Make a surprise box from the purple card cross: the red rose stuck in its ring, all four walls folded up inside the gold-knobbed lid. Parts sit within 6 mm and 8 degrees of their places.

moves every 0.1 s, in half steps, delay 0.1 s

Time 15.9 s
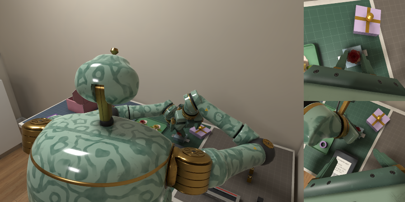C529 R538655459494591542599500515110e594630391 L543690490540588526555500416038e453634452

hold
L499498498
L499498498
hold
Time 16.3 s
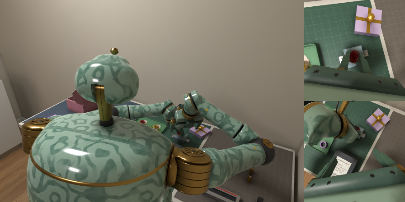C529 R538655459494591542599500515110e594630391 L542689491539588526555500416026e453634452

L500498500500500500496
hold
L499498498
hold
hold
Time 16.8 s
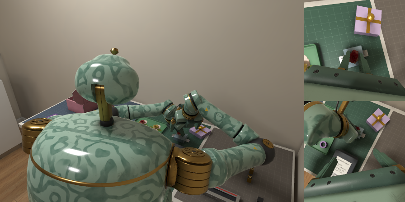C529 R538655459494591542599500515110e594630391 L542689491539588526555500416026e453634452

L499482498
L495462499
L472448503498494501500
L445442510498488501500
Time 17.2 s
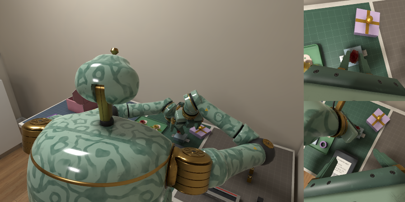C529 R538655459494591542599500515110e594630391 L542685491539588526555500417026e452632454

L424442513498484501500
L410444514499482503500
L403446514498480504500
L400450516498480504500
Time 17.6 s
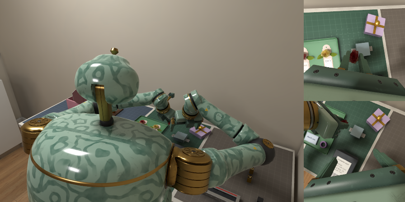C529 R538655459494591542599500515110e594630391 L526673493536588530564500423026e436626462

L397456515498480504500
L394460517498478504500
L392464518499478503500
L391468516499480503500e415486502
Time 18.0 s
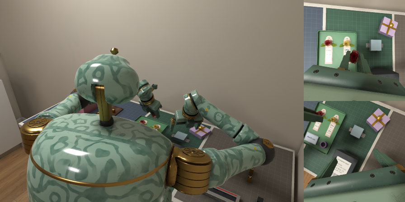C529 R538655459494591542599500515110e594630391 L504663497529590534576500435026e417620467

L391474516499480503500
L389478517499478503500
L389484517499478503500
L387486518499480503500
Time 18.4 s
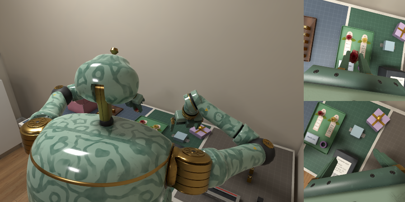C529 R538655459494591542599500515110e594630391 L480657500522590538585501447026e398617466

L387490518499480503500
L389496520499480503500
L389500520501478502500
L390504519500478500500
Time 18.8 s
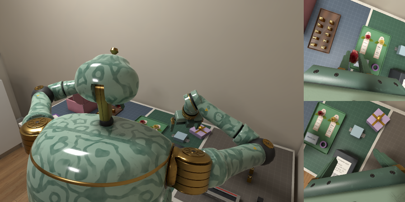C529 R538655459494591542599500515110e594630391 L456655505515590541592502461026e379615461

L389508520500480500500
L391510521501480502500
L391516521501480502500
L394520521503480501500
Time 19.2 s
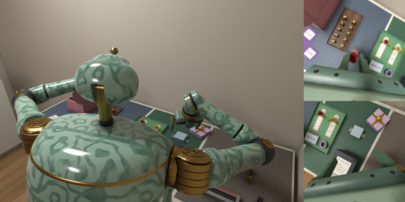C529 R538655459494591542599500515110e594630391 L431657509508590543597503476026e364616452

L394522521502478499500
L394524521502478499500
L395530523503480501500
L398534524503480501500
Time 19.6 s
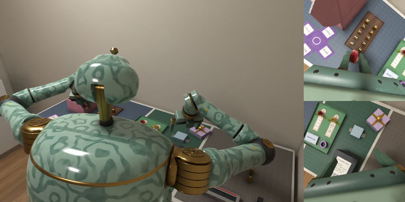C529 R538655459494591542599500515110e594630391 L408662514502590545600502492026e353617441

L400538525502480499500
L402542526502478499500
L403544525502478499500
L406548526503478498500
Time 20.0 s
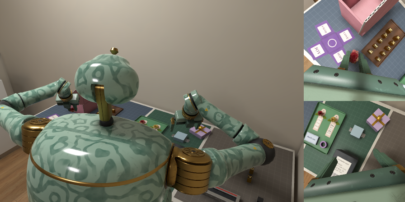C529 R538655459494591542599500515110e594630391 L385671519495589545600502507026e348619435

L413550526503480498500
L426548524502482499500
L445536517502486499500
L465524512503492501500
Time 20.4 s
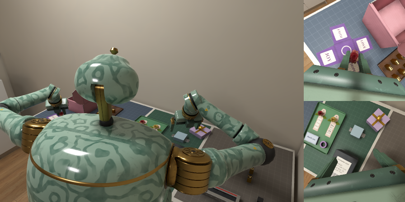C529 R538655459494591542599500515110e594630391 L366682525489589545597500523026e347621433

L484512505
hold
L502498499
hold
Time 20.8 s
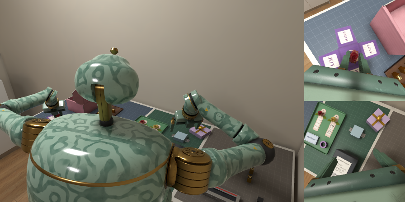C529 R538655459494591542599500515110e594630391 L361685526488588546597500526026e347622434

hold
L496512500
L491528501
L493536500
L495534499
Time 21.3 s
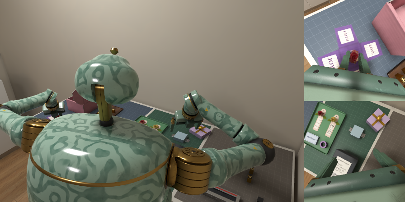C529 R538655459494591542599500515110e594630391 L360689527488588546597500526026e347623434

L497526499e504500507
L499516498e503498505
L500506500
L499502498
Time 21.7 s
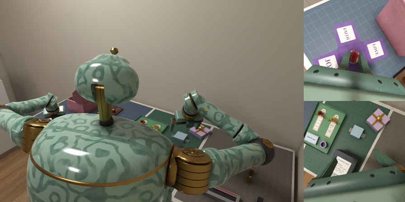C529 R538655459494591542599500515110e594630391 L359694527488588546597500526026e348624435

hold
hold
L499492498
L499480498
L500474500
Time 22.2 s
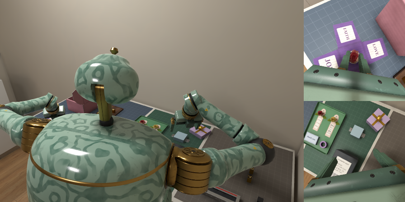C529 R538655459494591542599500515110e594630391 L359693527488588546597500526026e348624435

L502476499
hold
L500494500
hold
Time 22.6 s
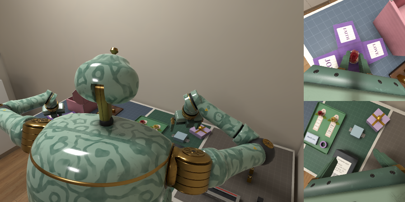C529 R538655459494591542599500515110e594630391 L359690527488588546597500526026e348623434

hold
hold
R501504509 L499482498
R502510522497500499500 L496462498497500499500
R502518534 L483444491493506500500
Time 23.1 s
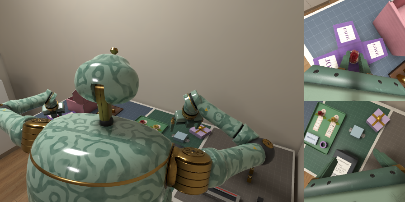C529 R538655460494591542599500515110e593630392 L359688527488588546597500526026e347622434

R501522541497500499500 L468432486488514500500
R502520531497500499500 L463422480481522500500
R501516521497500499500 L467416473477526500500
R501508509 L483414464476528498500
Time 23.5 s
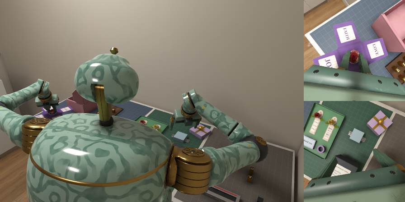C529 R539660468494592539599500515110e590631396 L353674524491592538599502516026e346618432

L502416457477528497500
L527422451477530497500
L548426448478530494500
L567434448481528495500
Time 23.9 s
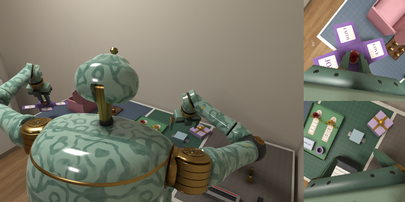C529 R539661469494592538599500515110e590632397 L352658517498597525600502498026e345613432

L580442447484526493500
L589452449487524494500
L592460452491522493500
L599468455493520492500
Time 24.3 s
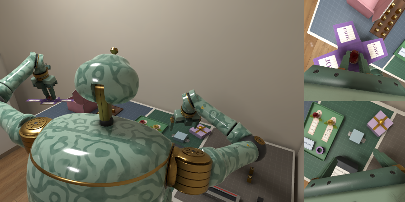C529 R539661469494592538599500515110e590632397 L370643504507599511597496475026e346610432

L601474458495520491500
L603478462498518492500
L606484462500516493500
L608488466503516493500
